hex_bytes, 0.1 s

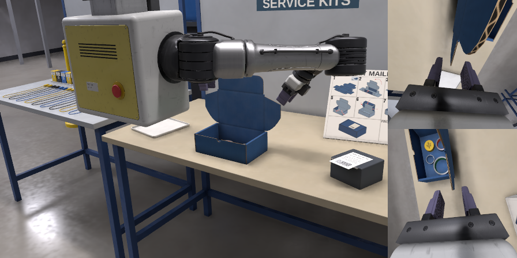R 310 392 1380, -45 82 36, 63 1 78, 39. L 31 381 1605, 7 99 -7, -63 -1 -78, 41. Base. Camera 1416, -2 33 94, 100 7 0

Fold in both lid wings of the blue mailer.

7FE808871800800800B2A7FF7F5894800800800ADE800800800
